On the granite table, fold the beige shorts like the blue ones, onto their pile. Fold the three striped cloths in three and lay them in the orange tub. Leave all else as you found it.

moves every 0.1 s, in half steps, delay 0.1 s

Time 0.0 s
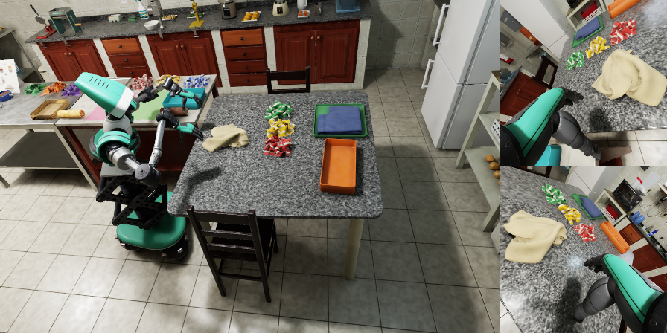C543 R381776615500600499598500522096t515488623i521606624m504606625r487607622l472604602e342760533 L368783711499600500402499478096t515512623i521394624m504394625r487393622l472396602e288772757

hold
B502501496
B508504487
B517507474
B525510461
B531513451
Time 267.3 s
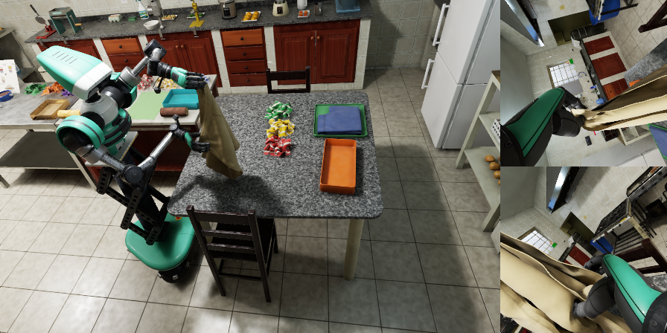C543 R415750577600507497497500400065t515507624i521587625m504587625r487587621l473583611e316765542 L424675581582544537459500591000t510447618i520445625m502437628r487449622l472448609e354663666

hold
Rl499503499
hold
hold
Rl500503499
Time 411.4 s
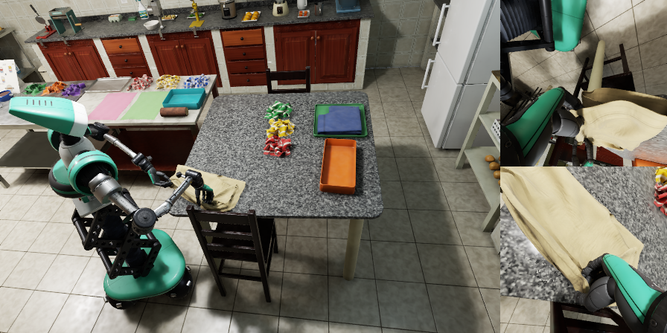C543 R394822535481590461538544582023t515528624i521566626m504565625r487566622l472568610e354762462 L340826586597521486525414544000t508447618i520452623m504437628r487450622l472449609e236766646

R497450497508492496500
R502450507512492496500
R505452515514492496500
R510452519517492495500
R510452520515492495500
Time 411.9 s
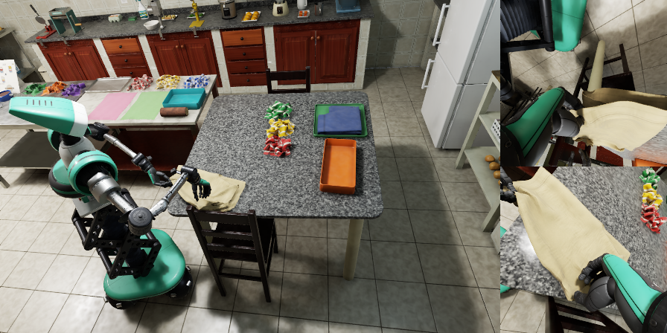C543 R394810536487594468533535588023t515528624i521566626m504565625r487566622l472568610e354754456 L340826586597521486525414544000t508447618i520452623m504437628r487450622l472449609e236766646

R509454522515492495500
R511454523514492496500
R510454520514492496500
R511454523514494496500
R510456525514494496500
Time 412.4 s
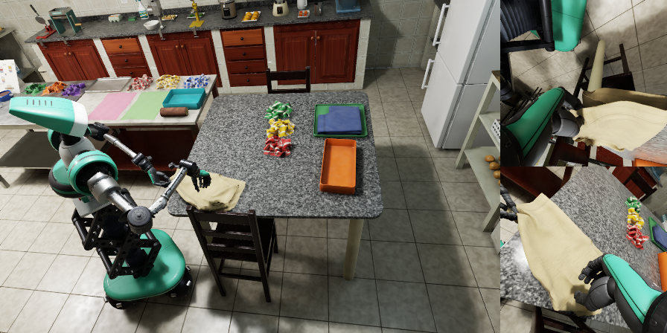C543 R397798542494598479528522594023t515528624i521566626m504565625r487566622l472568610e355752455 L340826586597521486525414544000t508447618i520452623m504437628r487450622l472449609e236766646

R510458527514494496500
R510460525514492496500
R509466522511494498500
R507476515509496499500
R504486508
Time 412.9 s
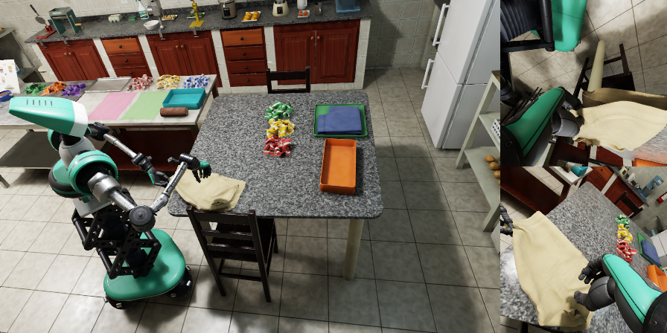C543 R400788549497599490523510597023t515528624i521566626m504565625r487566622l472568610e357752458 L340826586597521486525414544000t508447618i520452623m504437628r487450622l472449609e236766646

hold
hold
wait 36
R510496491501502498500t500499500i500501500m500501500r500501500l500501500
R522490480503506499500t500498500i500502500m500503500r500503500l500503500
R537484467503510497500
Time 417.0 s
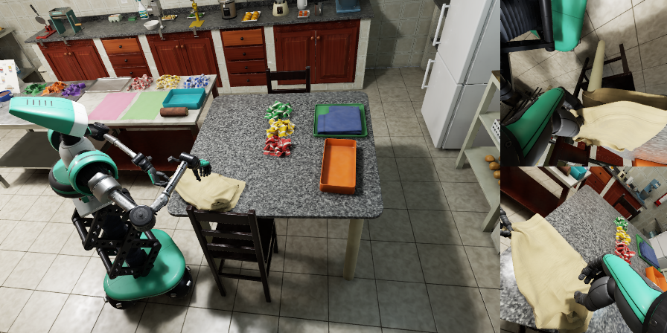C543 R401787549498600492523509597023t515528624i521566626m504566625r487566622l472568610e357752458 L340826586597521486525414544000t508447618i520452623m504437629r487450622l472449609e236766646

R549480458503512497500t500498500i500502500l500503500
R553478453505512498500t500497500i500503500m500502500r500502500l500502500
R555476452505512498500m500502500r500502500l500502500
R554478451504512499500t500496500i500503500m500503500r500503500l500503500
R553478453504512499500t500498500
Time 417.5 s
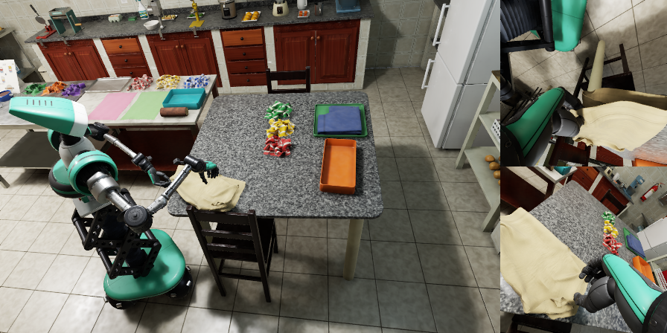C543 R413782538499600496532504595030t515524624i521569626m504569625r487570622l472572610e356747453 L340826586597521486525414544000t508447618i520452623m504437629r487450622l472449609e236766646

R553478453503512497500t500497500i500503500m500503500r500503500l500503500
R552478455503512497500
R541482462503510499500t500497500i500503500m500503500r500503500l500503500
R531486473503508499500
R515492486
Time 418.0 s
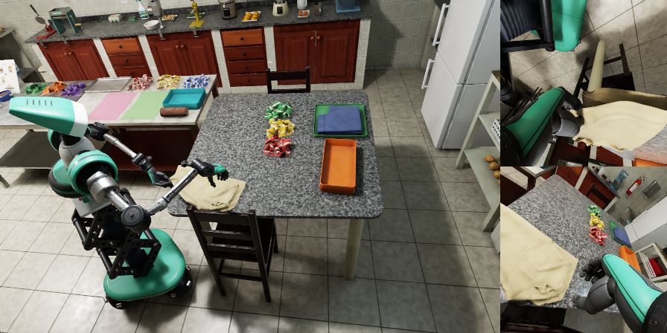C543 R426776527500600500542501591037t515521624i521573626m504573625r487574622l472576610e355744451 L340826586597521486525414544000t508447618i520452623m504437629r487450622l472449609e236766646

hold
R500500500
hold
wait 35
R496512505497500501500t500499500r500501500
R492528510495498502500t500497500i500502500m500502500r500502500l500502500
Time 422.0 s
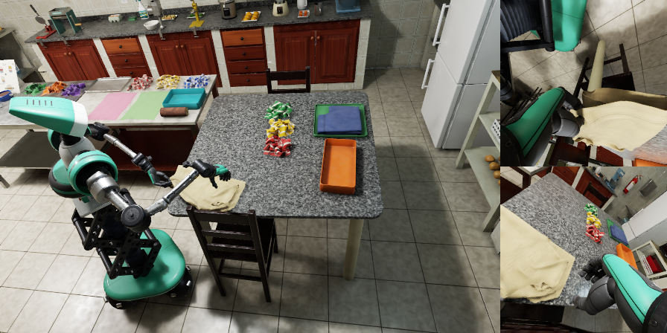C543 R428776525500600500544500590040t515520624i521574626m504575625r487575622l472577610e355744451 L340826586597521486525414544000t508447618i520452623m504437629r487450622l472449609e236766646

R488546517490496503500
R484560520488496504500i500502500m500502500r500502500
R482566521487496506500t500498500i500502500m500502500r500502500l500502500
R480568520487494506500t500498500i500502500m500502500r500502500l500502500
R479566518488494504500
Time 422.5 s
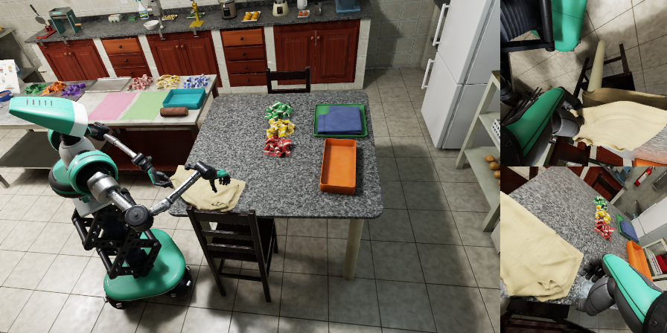C543 R425788529497600492541509591045t515517624i521577626m504577625r487578622l472579610e357748455 L340826586597521486525414544000t508447618i520452623m504437629r487450622l472449609e236766646

R479568516490494505500i500502500m500501500r500502500l501502499
R479568516492494504500m500501500r500501500
R478566513493494502500l500501500
R481554510493494502500
R487538506
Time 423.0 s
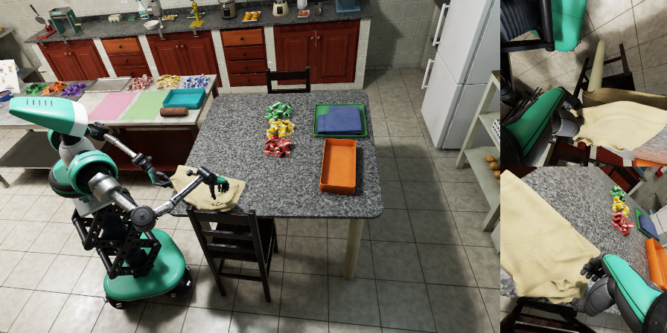C543 R419806533494598483535518592049t514515624i521579626m504579625r487580622l473582609e357755459 L340826586597521486525414544000t508447618i520452623m504437629r487450622l472449609e236766646

R494518504497498501500
R497506501
R500500500
hold
hold
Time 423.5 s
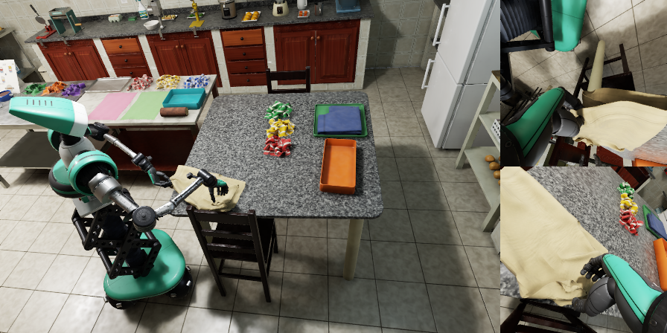C543 R418811533493598480533521592049t515515624i521579626m504579625r487580622l472582609e356757461 L340826586597521486525414544000t508447618i520452623m504437629r487450622l472449609e236766646

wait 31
Ri500499500m500499500r500499500l500499500
R496504501
R494508500503498499500t500502500i500497500m500497500r500497500
R492516499505496498500t501507500i500496500m500498500l500498500
R491520497507494498500t500502500i500497500m500498500l500499500
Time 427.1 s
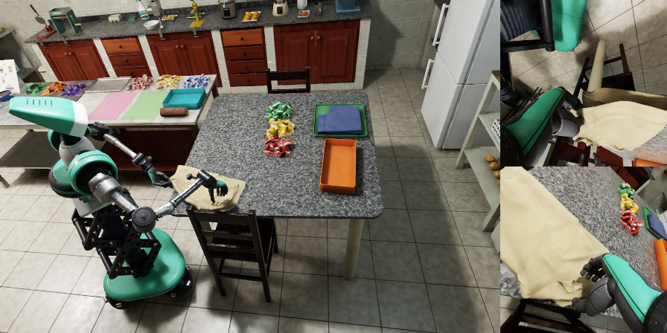C543 R417812533494598481533520592046t515516624i521577626m504577625r487578622l472581609e356757460 L340826586597521486525414544000t508447618i520452623m504437629r487450622l472449609e236766646

R488524498507492498500t501505500i500497500m500498500r500497500l500496500
R490524499507492498500t501513497i500492498m500495499l500496500
R492526499507494498500t500501500i500498500m500499500
R496526499505496498500t500507499i500495500m500497500
R496526499505496498500t499494502i500503501m500500501
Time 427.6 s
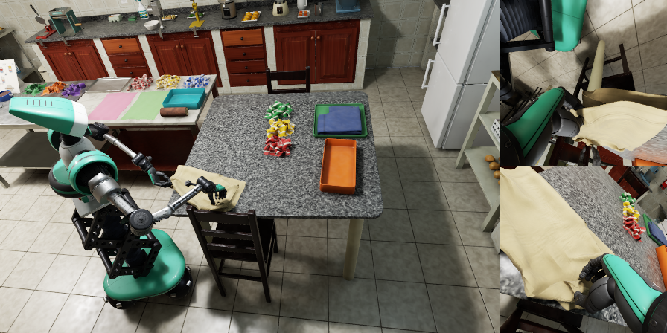C543 R415819533496599487527514595032t516525623i521571625m504574625r487574622l472576609e353759458 L340826586597521486525414544000t508447618i520452623m504437629r487450622l472449609e236766646

R498524499504496499500t500496501
R498520499504496499500
R498514499
R498508499t500499500
hold
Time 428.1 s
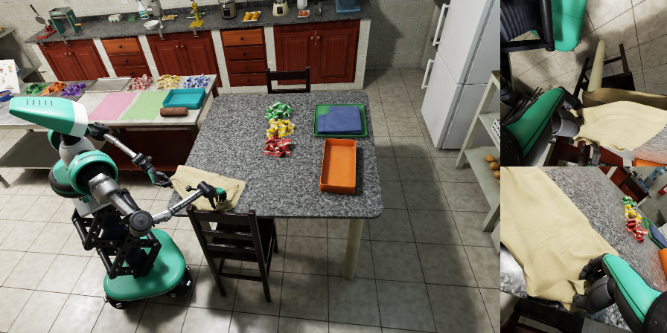C543 R414824533498599490525510596037t515521625i521573626m504573626r487574622l472576609e352761458 L340826586597521486525414544000t508447618i520452623m504437629r487450622l472449609e236766646

hold
Rt500503500i500497500m500497500r500497500l500498500
Rt500510498i500495499m500497499r500493500l500493500
Rt501519495i500490498m500494498r500493500
Rt502522494i500489497m500494498r500494500l501494500
Rt502517495i500490498m500494499
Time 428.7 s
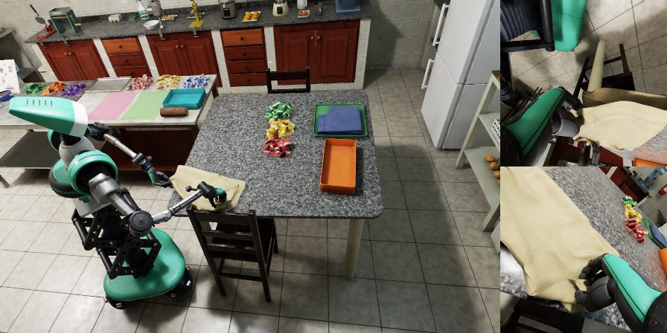C543 R414824533498599490525510596018t516534622i521566624m504569624r487568622l472570609e351761458 L340826586597521486525414544000t508447618i520452623m504437629r487450622l472449609e236766646

Rt502518493i499489497m500493498r500496500l500496500
Rt502516493i499489497m500492498r500496500l500496500
Rt502517492i499488496m500493498r500496500l500496500
Rt502516492i500486495m500494499r500496500l500496500
Rt502518490i500483494m500494498r500496500l500496500
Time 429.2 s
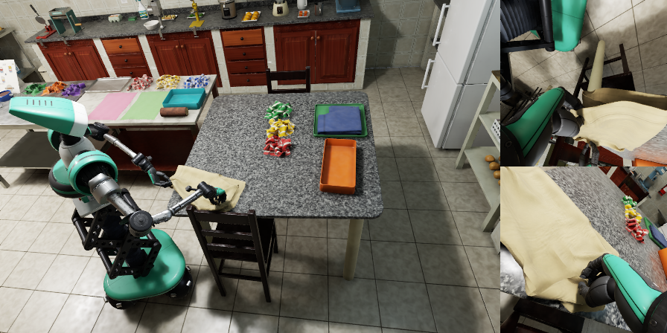C543 R414824533498599490525510596000t517547619i520561624m504560623r487562622l472564609e351761458 L340826586597521486525414544000t508447618i520452623m504437629r487450622l472449609e236766646

Rt502519490m501493498
Rt502519490i499482494r500497500l500497500
Rt502520489i498481493m501493498
Rt502520489m500493498r500498500l500498500
Rt502521489i499480492m500492498r500498500l500498500
Ri500479492r500498500
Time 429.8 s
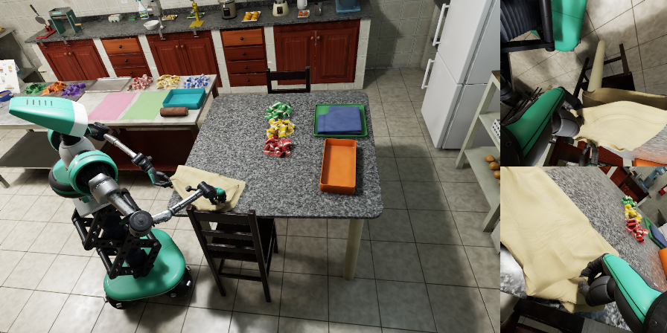C543 R414824533498599490525510596000t517548619i520561625m505558623r487557622l472559610e351761458 L340826586597521486525414544000t508447618i520452623m504437629r487450622l472449609e236766646

Rt503522488i499478492m500492497r500498500l500498500
Rm500492496r500498500l500498500
Rt502523487i497477491m500492496r500498500
Rm501492496r500498500l500498500
Ri500476490m501491496
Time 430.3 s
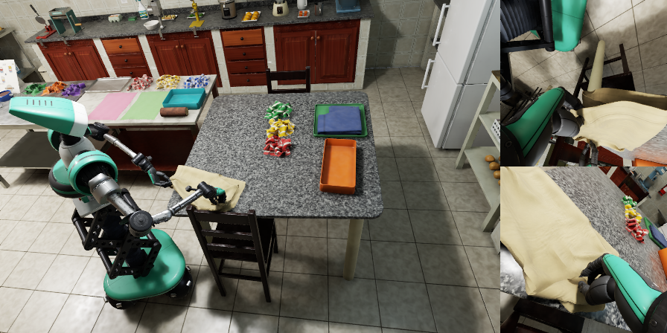C543 R414824533498599490525510596000t517548619i520562626m503556624r487555622l472556610e351761458 L340826586597521486525414544000t508447618i520452623m504437629r487450622l472449609e236766646

hold
Rt503524486r500499500
hold
Rl500499500
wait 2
R500492500
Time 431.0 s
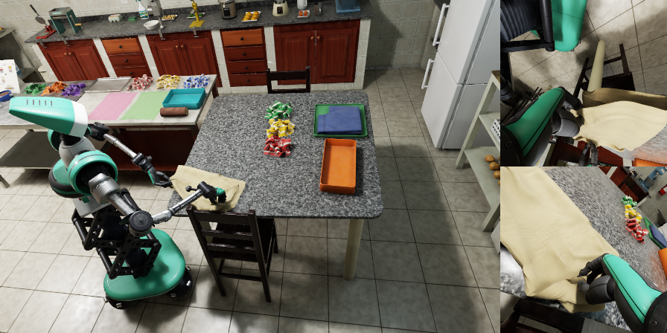C543 R414824533498599490525510596000t519549620i524561626m504555624r487553622l472554610e351761458 L340826586597521486525414544000t508447618i520452623m504437629r487450622l472449609e236766646

R503484499498498499500
R505474498497498501500
R506468496
R511468493496500501500
R516472491495500502500
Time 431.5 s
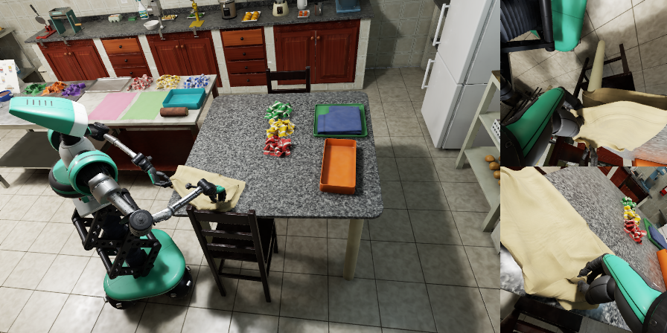C543 R415819532497599489524512596000t519549620i524561626m504555624r487553622l472554610e353759458 L340826586597521486525414544000t508447618i520452623m504437629r487450622l472449609e236766646

R524478487493502502500
R527486484493502502500
R529492485490504503500
R532496488491504501500
R532502492490504499500
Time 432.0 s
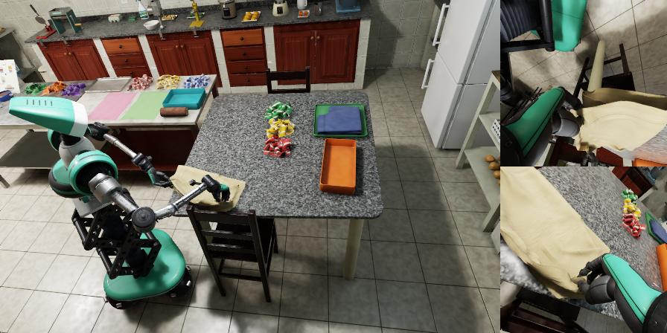C543 R422815529495598482526519595000t519549620i524561626m504555624r487553622l472554610e356758461 L340826586597521486525414544000t508447618i520452623m504437629r487450622l472449609e236766646

R531508496487504493500
R527518503487504493500
R522524504488506492500
R516530503487504495500
R511530500486502497500r500499500
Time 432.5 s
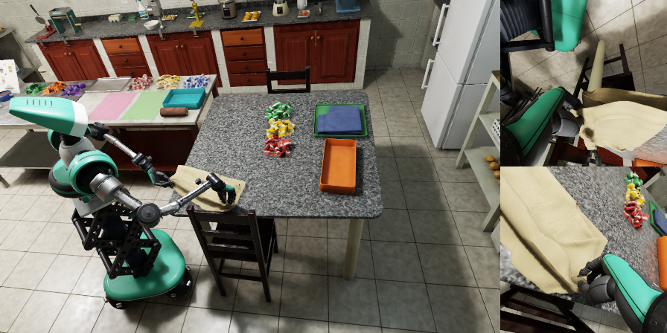C543 R429819528498596472531527591000t519549620i524561626m504555624r487553622l472554610e359760467 L340826586597521486525414544000t508447618i520452623m504437629r487450622l472449609e236766646

R506526500487500500500
R503520497491500501500
R501512498
R501502498498500499500
hold
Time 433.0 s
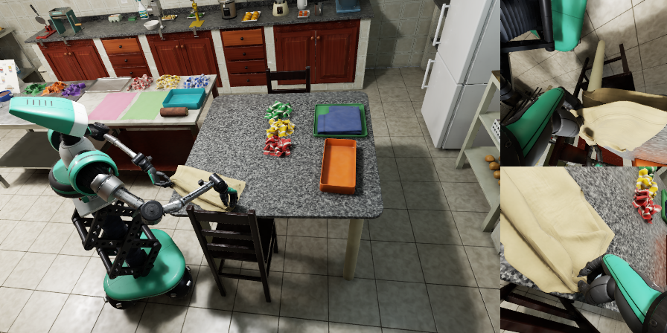C543 R430824528498594465531534589000t519549620i524561626m504555624r487552622l472554610e360762472 L341826586597521486525414544000t508447618i520452623m504437629r487450622l472449609e236766646

hold
R500500500
Rt500518491i496479492m501494497r500501500l500501500
Rt498503499i496488496m501499499r500505500l500504500
Rt497487504i497498499m500505501r500508499l500507500
Rt496484504i497500499m500506501r500508500
Rt497482504l500506500
Rt497487503i499501500
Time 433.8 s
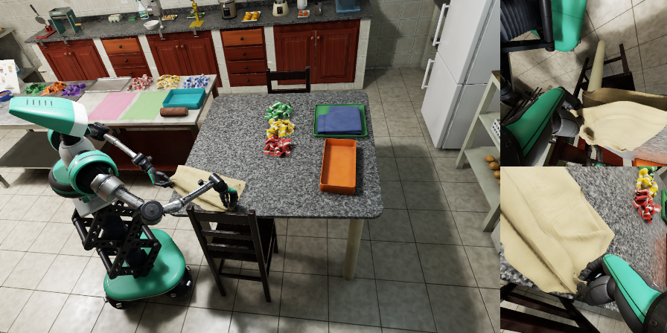C543 R430824528498593465531534589005t517540623i521560625m504559625r487559621l472560610e360762472 L341826586597521486525414544000t508447618i520452623m504437629r487450622l472449609e236766646

Rt499493501i500503500m500503500r500504500l501506500
Rt500498500i500503500m500503500
Rt501501499
hold
Rt500497500i500504500m500503500r500504500l500503500
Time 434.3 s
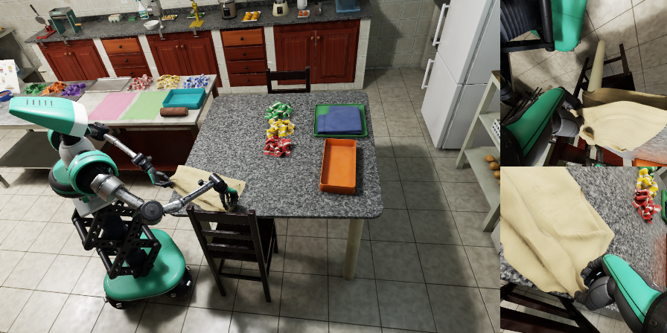C543 R430824528498593465531534589020t515528625i521563625m504564625r487564622l473566610e360762472 L340826586597521486525414544000t508447618i520452623m504437629r487450622l472449609e236766646

Rt500497500m500503500
hold
hold
R504492495502502501500t500498500i500501500m500502500r500501500l500502500
R508480488504502499500i500501500r500501500
R509460486511502500500t500497500i500503500m500503500r500503500l500503500
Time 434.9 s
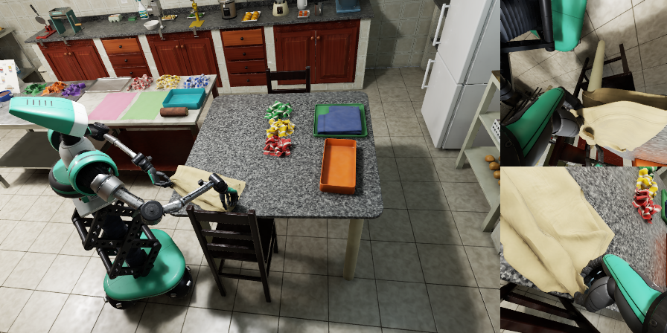C543 R430823527498594465532534589026t515526624i521567625m504567625r487568622l473570610e360761472 L340826586597521486525414544000t508447618i520452623m504437629r487450622l472449609e236766646

R506444489517504500500t500498500i500502500m500501500r500502500l500501500
R503436499521506501500t500497500i500503500m500502500r500503500l500503500
R499434504520506503500t500498500l500502500
R498434506518506502500t500498500i500502500m500503500r500502500l500503500
R497434503518508502500m500502500l500501500e496476471
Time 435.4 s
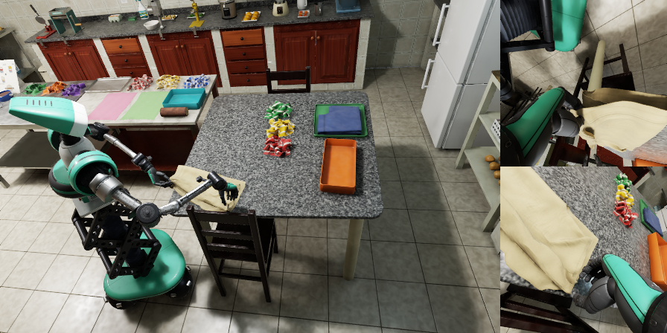C543 R432810526496598479535521591033t515523624i521571625m504570625r487572622l473574610e359757466 L340826586597521486525414544000t508447618i520452623m504437629r487450622l472449609e236766646

R494432500517508500500t500498500i500501500m500502500r500501500l500501500
R492432497513508498500i500501500r500501500l500501500
R492434499510508497500i500501500m500501500r500501500
R492434499508508496500t500499500i500502500m500501500r500502500l500502500
R489434500510508495500i500501500
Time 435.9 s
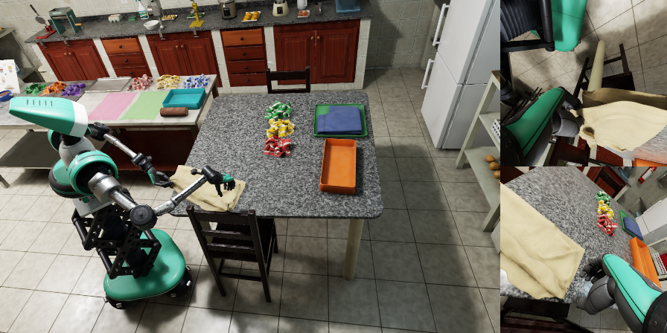C543 R430793527496600492541509591037t515521624i521573625m504573626r487573622l473575610e358751458 L340826586597521486525414544000t508447618i520452623m504437629r487450622l472449609e236766646

R487436500510508495500t500499500i500501500m500501500
R489446500508506496500
R492458499505506498500
R496476501
hold
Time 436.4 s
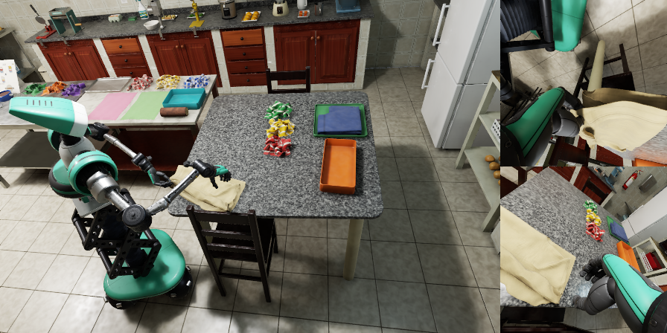C543 R427778528500600499547501588039t514520624i521574625m504574626r487575622l473577610e356744452 L340826586597521486525414544000t508447618i520452623m504437629r487450622l472449609e236766646

R500498500
hold
Rm500499500r500499500l500499500
R495504507
R492510516499500502500t501501500i500499500m500498500r500498500l500500499
R486520527497500501500t501504500i500498500l500499500
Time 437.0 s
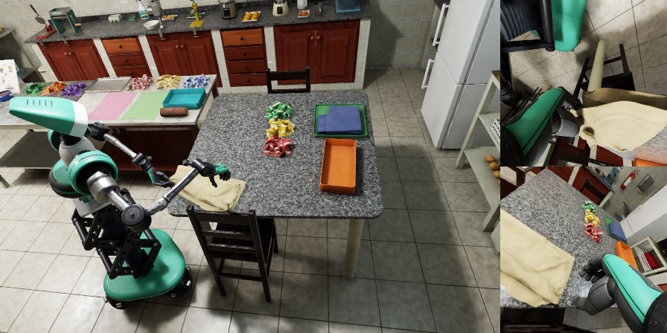C543 R427777528500600500548500588039t514520624i521574625m504574626r487574622l473576610e356744452 L340826586597521486525414544000t508447618i520452623m504437629r487450622l472449609e236766646

R481526536495500502500t500501500i500499500m500498500r500498500
R477532541495502502500t500503500i500498500l500498500
R479532541495502502500t501512498i500494499m500496499r500497500l500497500
R478534539495502502500t500502500i500497500m500498500
R478534537495500502500t500508498i500496499m500496499r500497500l500497500
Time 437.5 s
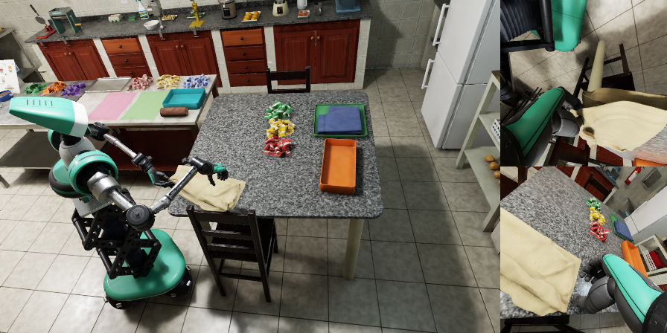C543 R422784537498600496548505587031t515525624i521571625m504571625r487572622l473574609e357749456 L340826586597521486525414544000t508447618i520452623m504437629r487450622l472449609e236766646

R478536537497500503500t499496501i500501501m500499500l500499500
R478538537497500503500t500502500i500499500r500498500l500497500
R478538537495502502500t501510498i500494499m500497499
R479538535495502502500t500501500i500497500m500497500r500497500l500496500
R480538533495502502500t500503500i500498500m500499500l500498500
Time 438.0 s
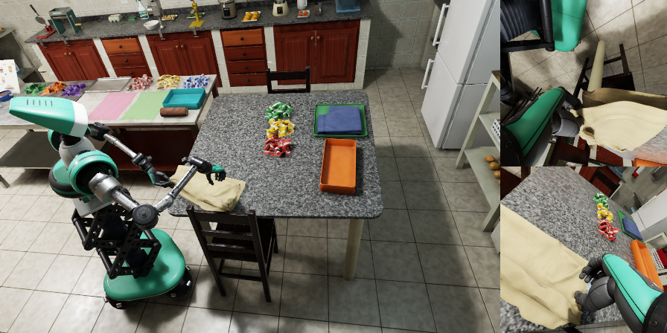C543 R417794546495600492549510587022t515530623i521567625m504568625r487568622l472570609e359755462 L340826586597521486525414544000t508447618i520452623m504437629r487450622l472449609e236766646

R480540531495500502500t499494502i500502501m500501501
R480540531494502504500t500501500i500499500m500499500
R480540531492502504500t500497501i500500501m500499501
R482540532492502504500m500499500
R480542531492502504500
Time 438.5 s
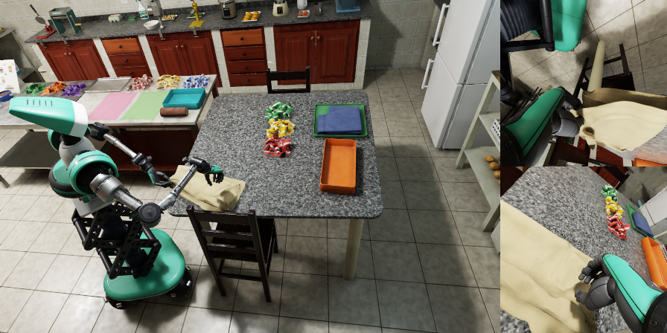C543 R412804554492599487550516585020t515531624i521565625m504565625r487566622l472568609e359761470 L340826586597521486525414544000t508447618i520452623m504437629r487450622l472449609e236766646

R481544529494502504500
R482546526494502504500i500500499
R485548518493502502500
R488552511493502502500
R488550498494502504500
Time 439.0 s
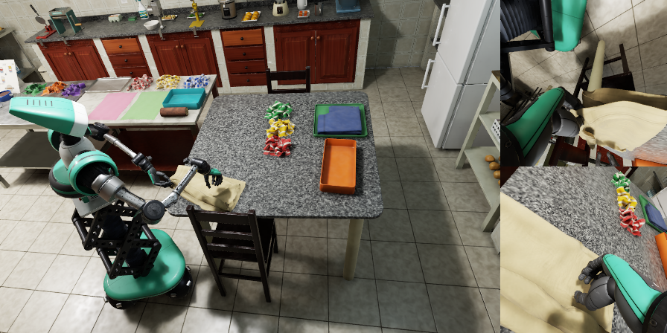C543 R407816561488597481551523583022t515529625i521565625m504565625r487566622l472568609e359767477 L340826586597521486525414544000t508447618i520452623m504437629r487450622l472449609e236766646

R488546487494502504500
R484530473492500504500
R476514460
R474500453495500502500
R473498452494500504500
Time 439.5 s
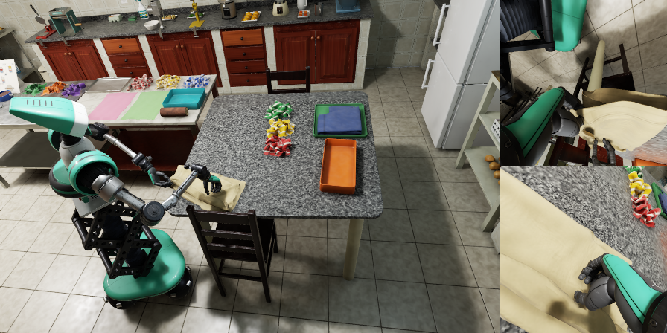C543 R403826556485596475550529581022t515529625i521566625m504565625r487566622l472568609e357768476 L341826586597521486525414544000t508447618i520452623m504437629r487450622l472449609e236766646

R472494454491500507500
R472490454489500507500
R471488456489500507500
R471488456492500506500
R476480460494498504500
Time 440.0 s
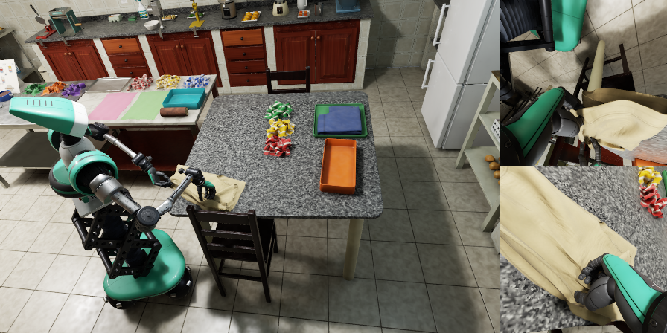C543 R396824544480593468549537579022t515529625i521566625m504565625r487566622l472568609e355764465 L341826586597521486525414544000t508447618i520452623m504437629r487450622l472449609e236766646

R484470462495496502500
R492458474499496502500
R498450482504496499500
R508446488508496494500
R517448489511496493500
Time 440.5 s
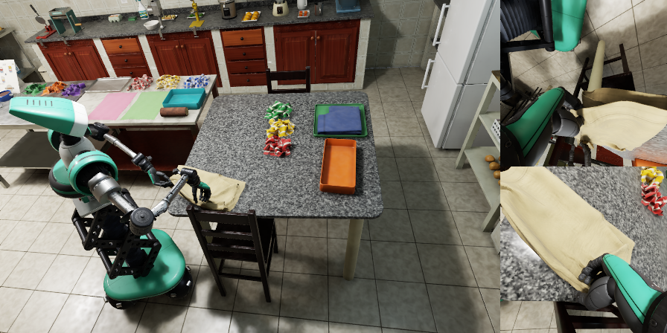C543 R392815536480592466546539580022t515529625i521566625m504565625r487566622l472568609e354755457 L340826586597521486525414544000t508447618i520452623m504437629r487450622l472449609e236766646

R525452490513498494500
R531454490513498494500
R536458489513498494500
R539460491513498494500e501462485
R539462491513498494500
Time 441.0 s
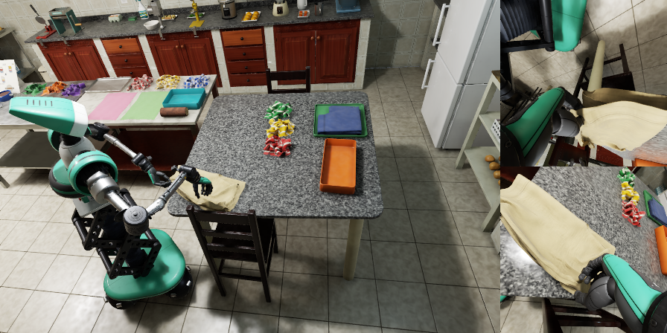C543 R399803534487596476546527584022t515529625i521566625m504565625r487566622l472568609e354746451 L340826586597521486525414544000t508447618i520452623m504437629r487450622l472449609e236766646

R539460491511498493500
R536460489511500493500
R536458489511500493500
R536458489510500495500
R536458489510500495500
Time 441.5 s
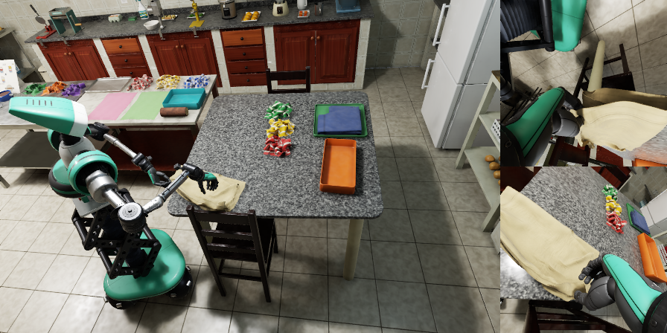C543 R409793531493599486546516587022t515529625i521566625m504565625r487566622l472568609e354737448 L340826586597521486525414544000t508447618i520452623m504437629r487450622l472449609e236766646

R536458489510500495500
R536458489511500493500
R536460489511500493500
R535462491510500495500
R531466492510500497500
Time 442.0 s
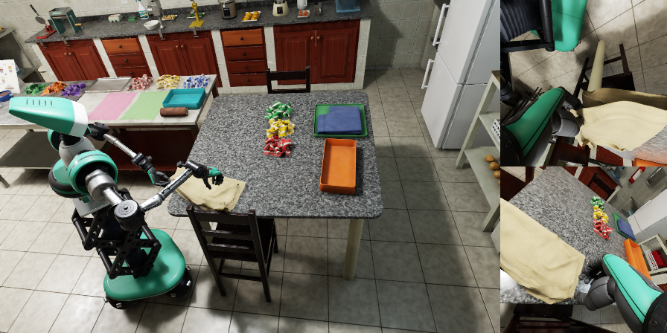C543 R418782529498600495547505588022t515529625i521566625m504565625r487566622l472568609e354732447 L340826586597521486525414544000t508447618i520452623m504437629r487450622l472449609e236766646

R524474494508500496500
R514486496
hold
hold
hold
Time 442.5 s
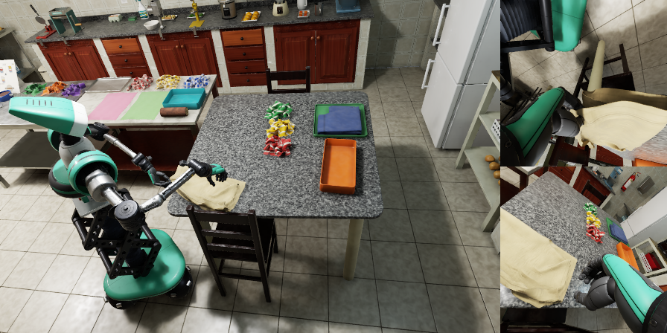C543 R424777528500600500547500588022t515529625i521566625m504565625r487566622l472568609e354733447 L340826586597521486525414544000t508447618i520452623m504437629r487450622l472449609e236766646

hold
R499510504
R497522509497498501500
R496536518495496502500
R496544522492494504500
R496550524492494504500
